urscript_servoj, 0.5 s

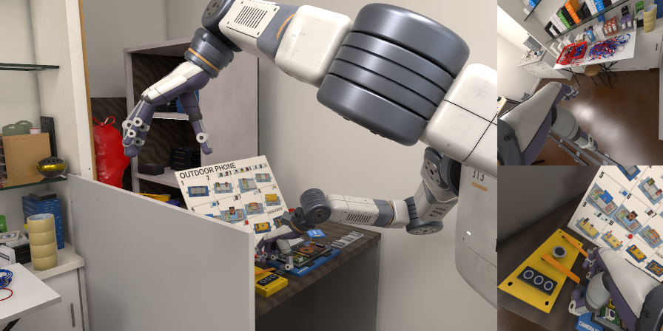R joints -24 51 19 122 27 -74 60, 422 -470 831, 10 11 -99, 74 -67 1, 32, tips 16 14 108, 16 79 109, 6 44 74, -10 40 66, -21 39 59. L joints 116 -2 -85 60 -102 89 -118, 618 -93 1225, 0 0 -100, -100 0 0, 96, tips 15 12 123, 21 -106 124, 4 -106 125, -13 -107 122, -28 -104 102. Torso joints 673. Base. Camera 498 531 1311, -1 -98 -18, -100 1 -1
servoj([-0.4119, 0.8828, 0.3344, 2.1346, 0.4785, -1.2840, 1.0513]) # right
rq_move(170) # right
set_thumb([0.016, 0.014, 0.108]) # right
set_index([0.016, 0.079, 0.109]) # right
set_middle([0.006, 0.044, 0.074]) # right
set_ring([-0.010, 0.040, 0.066]) # right
set_little([-0.021, 0.039, 0.059]) # right
servoj([2.0277, -0.0328, -1.4817, 1.0498, -1.7817, 1.5588, -2.0656]) # left
rq_move(0) # left
set_thumb([0.015, 0.012, 0.123]) # left
set_index([0.021, -0.106, 0.124]) # left
set_middle([0.004, -0.106, 0.125]) # left
set_ring([-0.013, -0.107, 0.122]) # left
set_little([-0.028, -0.104, 0.102]) # left
set_torso([0.673])
set_base([0.000, 0.000, 0.0000])

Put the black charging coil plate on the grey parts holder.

servoj([-0.6781, 0.9478, 0.6603, 2.0994, 0.9023, -1.0787, 0.5055]) # right
set_thumb([0.016, 0.015, 0.109]) # right
set_index([0.016, 0.080, 0.108]) # right
set_base([0.000, 0.000, -0.0004])
